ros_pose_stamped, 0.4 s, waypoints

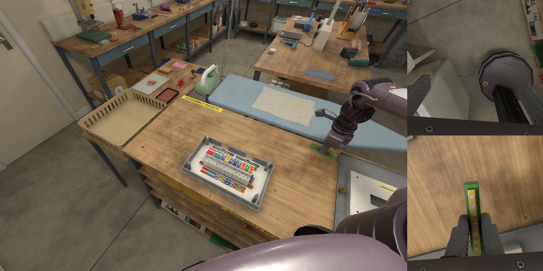R 356 -639 1017, 0 0 -100, 46 -89 0, 15. L 366 430 1221, 0 0 -100, 22 -98 0, 110. Base. Head -21 49. Camera 126 -28 1596, 62 -23 -75, -35 -94 0
right_pose: {position: {x: 0.3563, y: -0.6395, z: 1.0169}, orientation: {x: 0.972, y: 0.235, z: 0.000, w: 0.002}}
right_gripper: {position: 0.0149}
left_pose: {position: {x: 0.3663, y: 0.4298, z: 1.2207}, orientation: {x: 0.994, y: 0.110, z: -0.001, w: 0.000}}
left_gripper: {position: 0.1100}
base: {forward: 0.0000, left: 0.0000, turn_left: 0.000}
head: {pan: -0.359, tilt: 0.850}

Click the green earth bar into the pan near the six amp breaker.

right_pose: {position: {x: 0.4168, y: -0.5044, z: 1.0164}, orientation: {x: 0.959, y: 0.284, z: 0.000, w: -0.001}}
right_gripper: {position: 0.0000}
left_pose: {position: {x: 0.3670, y: 0.4296, z: 1.2206}, orientation: {x: 0.994, y: 0.110, z: 0.000, w: 0.000}}
base: {forward: -0.0002, left: -0.0001, turn_left: 0.000}
